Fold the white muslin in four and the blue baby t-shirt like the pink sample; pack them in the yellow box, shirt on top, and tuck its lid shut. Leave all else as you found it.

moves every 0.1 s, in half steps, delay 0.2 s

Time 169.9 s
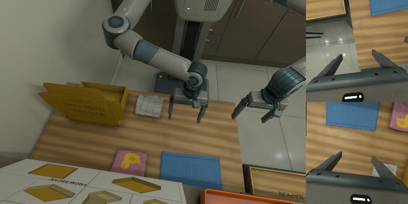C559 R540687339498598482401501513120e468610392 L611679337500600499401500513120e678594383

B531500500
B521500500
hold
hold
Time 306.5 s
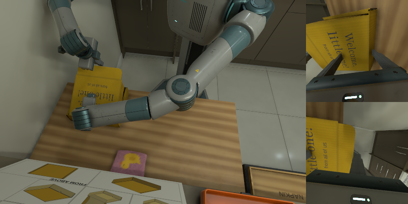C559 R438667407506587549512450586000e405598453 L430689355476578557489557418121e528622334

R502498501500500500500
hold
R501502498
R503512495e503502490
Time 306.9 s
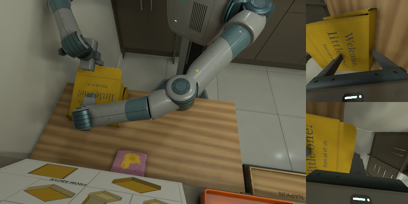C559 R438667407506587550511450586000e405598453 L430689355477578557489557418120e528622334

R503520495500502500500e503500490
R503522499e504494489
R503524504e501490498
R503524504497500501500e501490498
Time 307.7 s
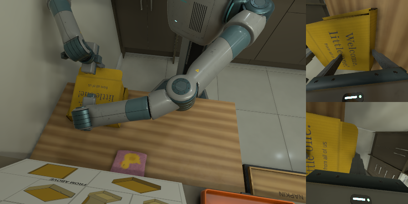C559 R438673408506588548512452587000e405595453 L430690355476579557489556418121e528622334

R501526494483500502500
R502516492
hold
R502502492
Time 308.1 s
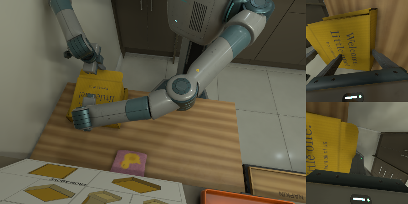C559 R438678408505591540512459591000e404596457 L430690354476579556489555417121e528622334

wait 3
R501502489496500500500
R501504487495500502500
R500506484493500501500
R501506482492500502500
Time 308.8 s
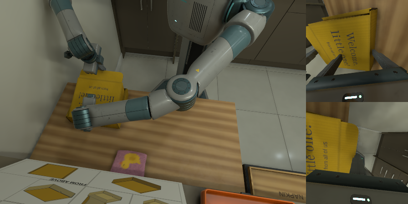C559 R438678408505592540512460591000e404596457 L430690354476580555489555417122e528621334

R500506479490500501500
R500506479
hold
hold
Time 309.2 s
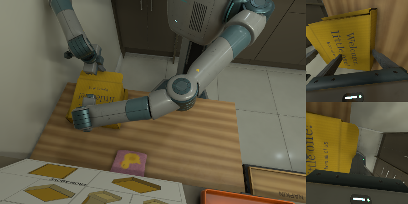C559 R438679406505593537512463592000e403596458 L430690353476580555490554416123e529621334

R502500485495502502500
hold
hold
hold
R501500487492500502500
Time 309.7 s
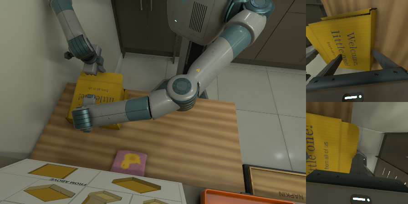C559 R438680406505593536512464592000e403597458 L430690353476581554490553416123e529621334

R500502484490500501500
R501504482487500502500
R502504480486502501500
R500504479485502503500
R500504479485502503500
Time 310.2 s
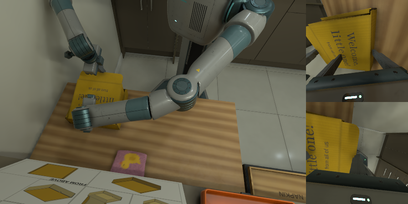C559 R438680405504594533512467594000e403597459 L430690352476581554490553416123e529621334

R500504479485500503500
R500504479485500503500
hold
L503494527510502499507
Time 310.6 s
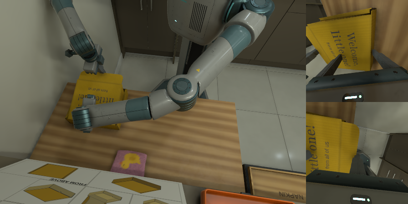C559 R438681404503596528512472595000e403597461 L429690352475581553489552416123e529621333

hold
hold
hold
hold
R502498492
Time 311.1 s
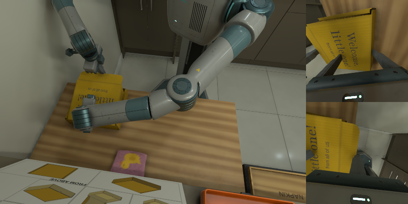C559 R438681404503597525512475596000e402597463 L429690352476581553490552415124e529621333

R504498497
R503498506
R505498512
R505498516 L504494525
R506498517
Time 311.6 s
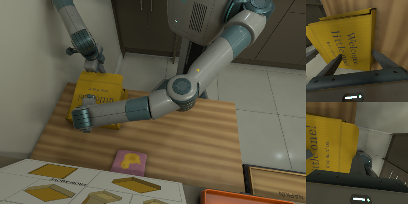C559 R438681405503597524513476596000e402597464 L429690352476581553490553416123e529621334

R505496516
R506496515
L502494508
R503498506 L503494504502500501500
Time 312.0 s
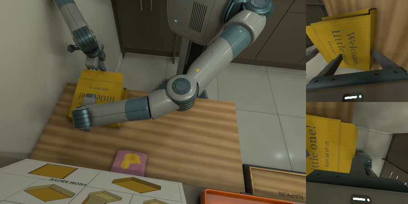C559 R438681409503597523513477596000e401597468 L430690355476579556489555417121e528621334

L503490499499500502500
L504486500497500501500
L504482500495500502500
L505482503
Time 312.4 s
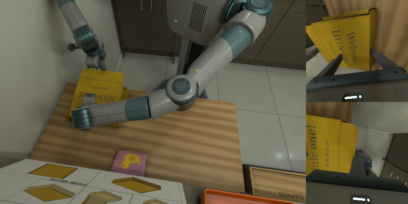C559 R438681409503597523513477597000e401597469 L429689355476579556489555417120e529621334

L504488505
L504492505
L504496505
hold
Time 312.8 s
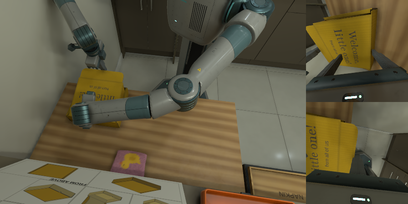C559 R438681409503597523513477596000e401597469 L430687355476580554489553416121e529619333

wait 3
L503500502
L503502502500500500500
R502500497
R502500492498500499500 L503502502
R502502485
R500504479496500500500
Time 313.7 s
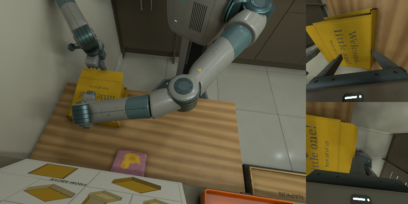C559 R438681409503597523513477596000e401597469 L430687355476581554489553416121e529619332

R499506474
R498506471495500502500
R498506471
R499506469493500501500
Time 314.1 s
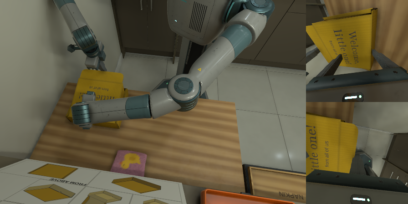C559 R438682408503597522513478597000e401598467 L430687354475582552489551415122e530619332

R499504469
R499502469e504498481
R498502471494500503500
R499502474
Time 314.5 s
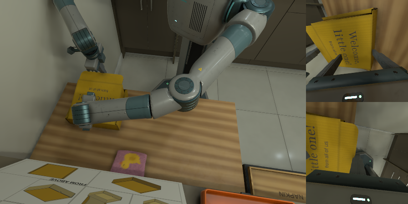C559 R438683405503598521513479597000e401598466 L430688353475583551489550414123e530618332

R499504474 L503498527510502499506
R499502474493500501500
R499502474
hold
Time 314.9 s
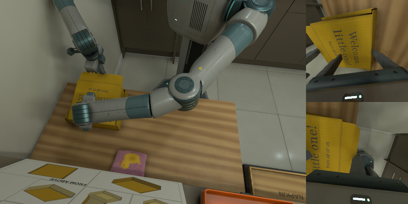C559 R438683404502598521513479597000e402598465 L430688352475583550489549413124e530618332

R500500479
L503496527
hold
R501496494
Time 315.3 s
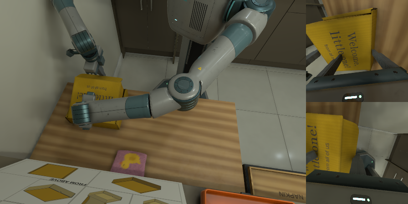C559 R437684401503598519513481597000e402598464 L430687354476581553489552415121e529618333

hold
hold
hold
hold
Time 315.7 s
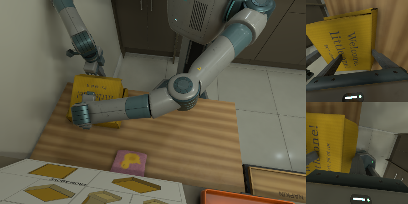C559 R437684401503598518513481597000e402598464 L430687354476581554489553416121e529619333

R500502491490500501500
R501508487482500504500
R501514482475500504500 L503502511499500502500
R500518479472500505500 L503502511497500501500
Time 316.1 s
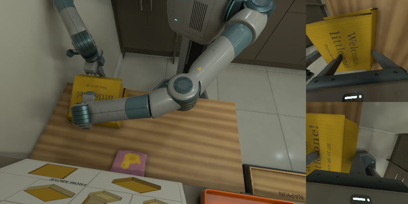C559 R437684401502599517513483598000e402598464 L430687354476581554489553416121e529619333

R500520475468500505500 L504504509497500501500
R499520474465500505500 L504504509496500500500
R500520475466500504500 L504504509495500502500
R500516479470500504500 L504506509492500502500
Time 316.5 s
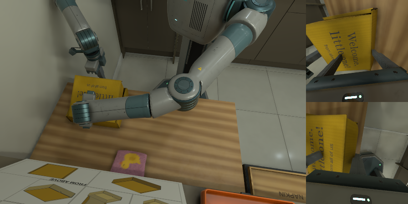C559 R437688397499600499513501599000e401602472 L430687355476582552489551415121e530618332

R500512484476500502500 L504506509492500502500
R501506489480500503500 L504506509492502502510
R502502492 L504508509491502500500
R501498494 L504508509490502501493
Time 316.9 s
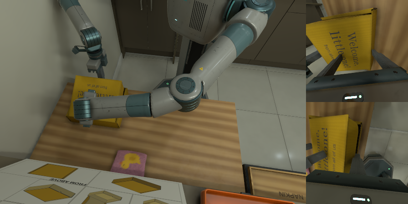C559 R437691395498599485513516598000e400605479 L430688356474584548489547413127e531617331

L503508506490500501500
R501496494 L503510506490500501500
hold
hold
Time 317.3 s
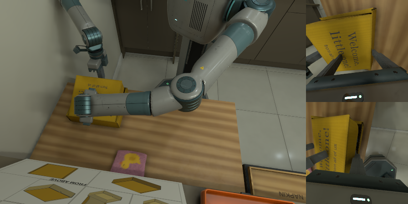C559 R437692395498598482514518597000e400606480 L430688356474585546488544411120e531616330

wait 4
L505514503493500501500
L505516503490500501500
R500490496 L505520503488500500500
L505522503487500499500
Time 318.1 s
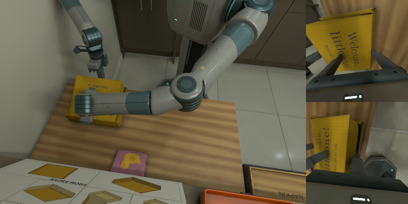C559 R437692395498598482514518597000e400606480 L430688356474585545488543411120e532615330

L505524503487502499500
R501488494 L503524502486502501500
L503526502486500501500
L503524502486500501500
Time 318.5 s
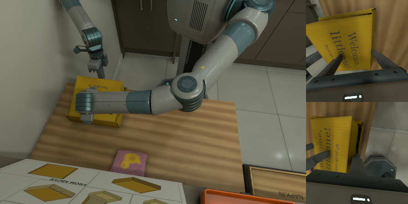C559 R437692395498598483514518597000e400606480 L430688357474587543488541410121e532615330

L503522502488500500500
L503520502488500500500
L503520502
R500494496 L503518502490500501500
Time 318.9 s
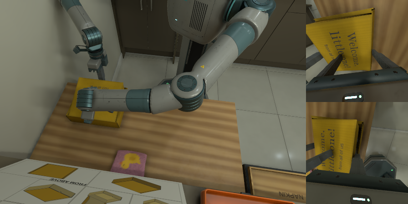C559 R437692395498598482513518597000e400606479 L430691357473589538488536407121e531614330

L503518502
L503518502
hold
hold
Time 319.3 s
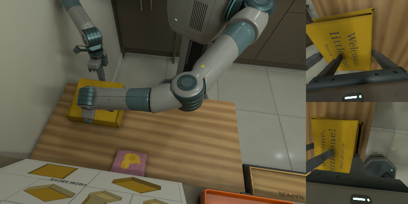C559 R437692395498598483513517598000e400606479 L430691357473590535487533406121e532614330

L503516502
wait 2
R500490500
R502490505
R503486511
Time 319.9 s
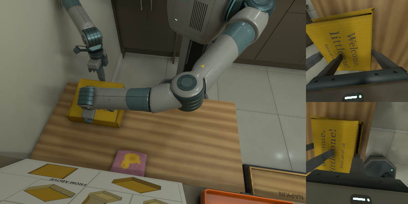C559 R437692395498598483513517598000e400606480 L430692357473590535487533406121e532614330

R503486515 L503516502493500501500
R504480521 L503518502
R505478528 L503516502493500501500
R505474532 L503514502493500501500
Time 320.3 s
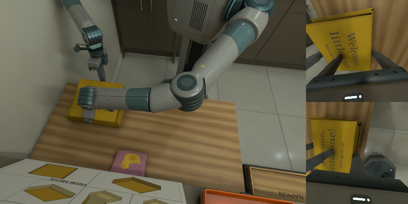C559 R437690397497598482513518597000e400605482 L430693357473590534487531406120e532614330

R506472533 L503512502493500501500
R506468533 L503512502493500501500
R507466532e501476523 L503514502493500501500
R507466529e502478522 L503514502493500501500
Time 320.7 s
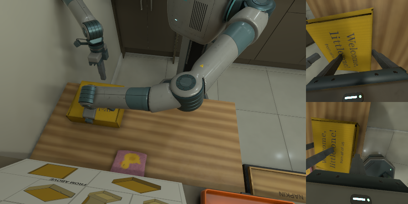C559 R437687401497598481513519597000e400604487 L430694357473591531487528405120e531613330

R506468526 L503514502
R506472522 L503512502495500502500
R505476519 L503510502495500502500
R504482514 L503510502
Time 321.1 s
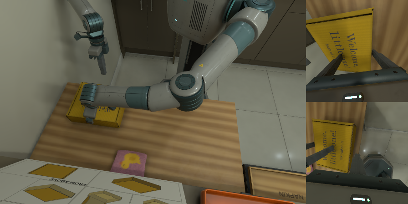C559 R438681406497598481513519597000e400600493 L430696357472592528487525404120e531613330

L503508502496500500500
R503494504 L503510502496500500500
hold
hold
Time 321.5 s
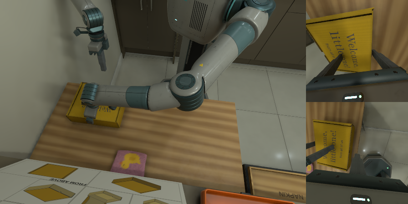C559 R438679408497598481513519597000e400599494 L430697357472592527487524404120e531613330

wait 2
L505506503
L506502501
L507494499
L509486496
L511474492
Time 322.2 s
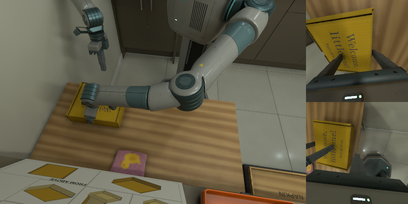C559 R438679409497598482513519597000e400599494 L430697357472592526487524404120e531613330

L513460489
L514450487
L517444486
L517442486
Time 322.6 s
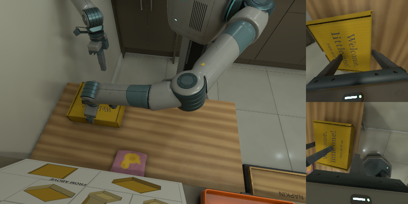C559 R438679409497598482513519597000e400599494 L431693356472593525487522403120e533609328

L517444486
L516450488
L515456490
L511470492
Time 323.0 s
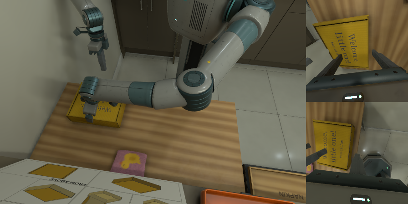C559 R438679409497598482513519597000e400599494 L434684354472593525487522403120e536604325

hold
hold
hold
hold
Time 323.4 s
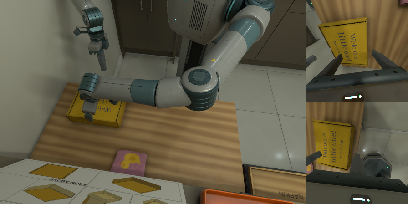C559 R438679409497598482513519597000e400599494 L435680353472593525487522403120e537602324

R502492505502500501514e499508502 L523490499497502498500
R499486513503500499528 L547480499493504496500
R499480522 L571472496490504494500
R499476527504500500515 L585466495491504492503
R498474531 L597464495491504492500
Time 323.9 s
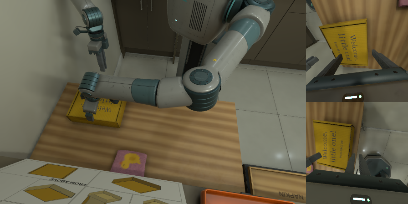C559 R438678409498598482513518597028e400600495 L437679352473593524487521403120e539600323

R496472532504500500514 L604462494491504492500
R494470536504500500500 L609460495491504492500
R495468538505500498514 L613456495491506492500
R494468540 L615456496492506491500
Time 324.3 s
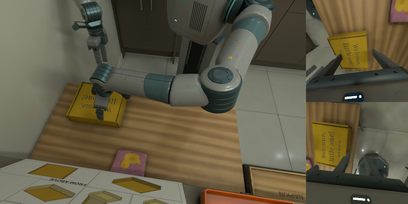C559 R437674415498599484513516598057e401598501 L454672351477596518485515402123e551590316

R494468540504500500514 L618456495490506490500
R495468538504500500500 L615456496490504490500
R495468538504500500515 L613458495490504490503
R496470536 L608460496492504491500
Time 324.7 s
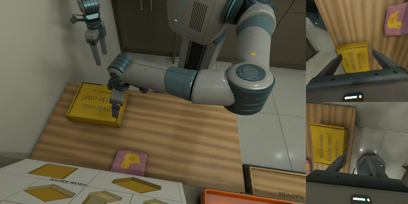C559 R436669421498599486513514598085e402596508 L472665350482597513483509402123e564582311

R496472535504500500514 L601462495492504491500
R496474532 L592466496491504492500e557462497
R496476528505500498514e506490517 L583468496491506492500
R496480523 L570474498491506492500
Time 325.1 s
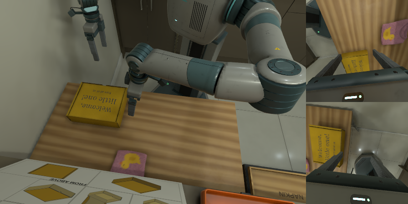C559 R435664427498599489513512598114e403595513 L489659350486599507481505402126e575576309

R498484520505500498500 L557478497492504491500
R499490513 L536486497492502493500
hold
hold
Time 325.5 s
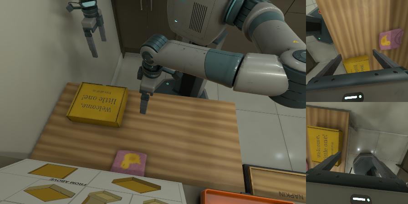C559 R434661431499600491513509599128e404594516 L500655349490599502478500402126e581571310

hold
L503500502
hold
hold
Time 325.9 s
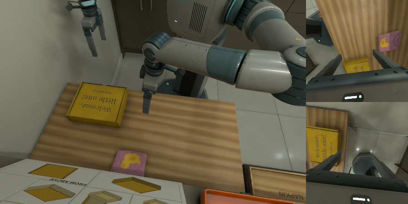C559 R433661431499600492513508599128e404593516 L501655349491600501478499402126e581570310

hold
hold
hold
hold
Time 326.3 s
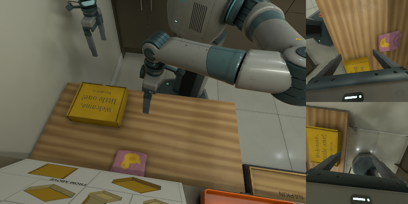C559 R434661431499600492513508599128e404593516 L501655349491600501478499402126e581570310

hold
hold
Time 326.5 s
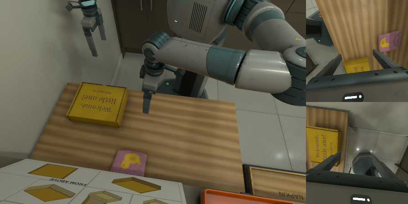C559 R433661431499600492513508599128e404593516 L501655349491600501478499402126e581570310

hold
hold
hold
hold
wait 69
done
